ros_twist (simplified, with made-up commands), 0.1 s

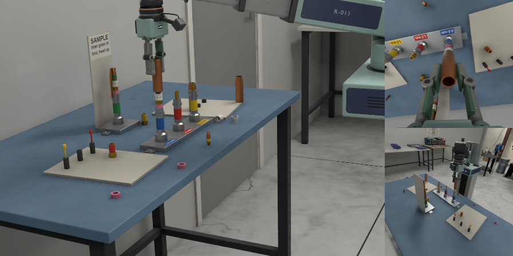R 614 365 1059, 0 0 -100, 17 98 0, 26. Camera -205 1782 1388, 43 -85 -29, -90 -44 -5

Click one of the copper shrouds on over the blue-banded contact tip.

twist: {linear: {x: 0.002, y: -0.003, z: -0.021}, angular: {x: 0.00, y: 0.00, z: 0.00}}
gripper: {position: 0.001}
